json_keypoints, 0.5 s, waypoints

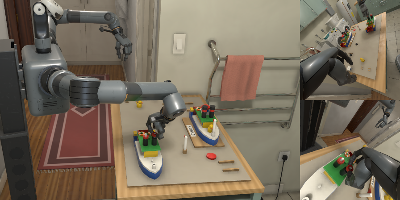R 439 -355 998, 2 5 -100, -9 100 5, 8, tips 17 29 107, 25 62 109, 6 45 65, -13 42 58. L 499 296 1131, -2 0 -100, -50 87 1, 19, tips 16 -22 124, 26 -71 125, 6 -44 75, -13 -40 66. Base. Camera -41 -1426 1711, 35 84 -42, 93 -37 4
{"right": {"points": [436.2, -360.8, 1117.5, 440.2, -368.8, 997.0, 437.7, -340.5, 998.4], "thumb": [17.0, 28.6, 107.1], "index": [25.3, 62.1, 109.1], "middle": [5.6, 44.9, 65.4], "ring": [-13.4, 41.6, 58.3]}, "left": {"points": [500.7, 296.1, 1250.9, 489.0, 313.1, 1131.1, 508.7, 279.0, 1130.8], "thumb": [16.4, -21.5, 123.5], "index": [25.7, -71.1, 125.2], "middle": [5.6, -43.7, 74.7], "ring": [-13.1, -40.5, 66.5]}, "base": [0.0, 0.0, 0.000]}

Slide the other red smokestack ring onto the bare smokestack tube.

{"right": {"points": [436.9, -360.3, 1107.5, 439.8, -364.6, 987.2, 438.1, -344.7, 988.2], "thumb": [18.2, 30.7, 106.2], "index": [25.3, 57.7, 107.3], "middle": [5.6, 43.9, 66.7], "ring": [-13.4, 42.6, 58.3]}, "left": {"points": [501.1, 295.6, 1250.8, 489.5, 312.7, 1131.0, 509.0, 278.3, 1130.7], "thumb": [16.2, -20.8, 123.8], "index": [25.4, -71.2, 125.2], "middle": [5.6, -43.8, 75.2], "ring": [-13.2, -40.5, 66.5]}}
